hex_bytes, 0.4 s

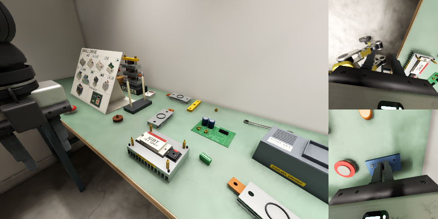R 601 300 237, 0 100 0, 58 0 81, 8. L -215 187 166, 0 100 0, 59 0 81, 42. Base. Camera 328, 0 50 87, 100 0 0

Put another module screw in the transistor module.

80B7FB70E800800800FFF8008008008008008009E0800800800
